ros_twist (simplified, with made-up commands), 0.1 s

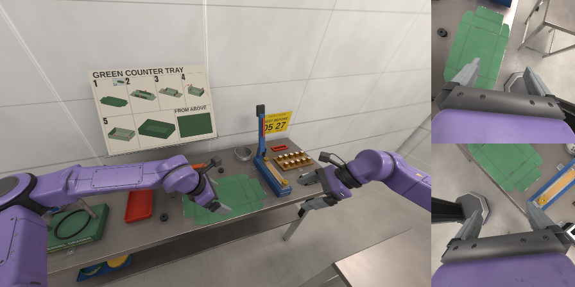R 485 -251 176, 10 57 -82, 99 -17 0, 94. L 432 37 175, 29 -50 -82, -87 -50 0, 94. Base. Camera 136 11 627, 79 10 -60, 13 -99 0

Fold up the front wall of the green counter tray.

right_twist: {linear: {x: 0.000, y: 0.000, z: 0.000}, angular: {x: 0.00, y: 0.00, z: 0.00}}
right_gripper: {position: 0.094}
left_twist: {linear: {x: 0.000, y: 0.000, z: 0.000}, angular: {x: 0.00, y: 0.00, z: 0.00}}
left_gripper: {position: 0.094}
cmd_vel: {linear: {x: 0.050, y: 0.001}, angular: {z: 0.46}}
